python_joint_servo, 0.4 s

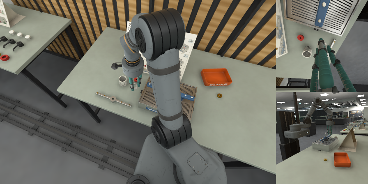R joints -57 12 25 116 -13 47 63, 378 357 934, 0 -2 -100, -50 -86 2, 35. Torso joints 763. Base. Camera 2 192 1579, 46 17 -87, 35 -94 0
arm.servo_j([-0.995, 0.218, 0.434, 2.017, -0.226, 0.821, 1.098])
arm.gripper.move(0.035)
torso.move(0.763)
base.move(0.000, 0.000, 0.000)

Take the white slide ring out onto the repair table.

arm.servo_j([-1.044, 0.222, 0.689, 2.002, -0.140, 0.521, 1.223])
arm.gripper.move(0.000)
